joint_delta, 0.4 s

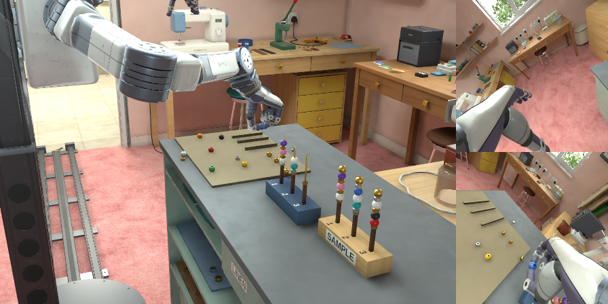R joints 56 74 -70 117 56 -51 34, 513 -308 147, 1 -1 -100, 96 27 0, 4, tips 18 33 106, 19 60 108, 6 44 65, -10 42 58, -22 42 52. L joints 79 74 -51 117 69 -96 52, 500 375 385, 0 0 -100, -96 -29 0, 96, tips 15 12 123, 21 -106 124, 4 -106 125, -13 -107 122, -28 -104 102. Torso joints 761. Base. Camera -22 -1452 591, 33 87 -37, 93 -36 0

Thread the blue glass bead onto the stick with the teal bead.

R517597534399729543242496t500502499i500497498m500500500r500499500l501499501 L500500500500500499500500 B500500500
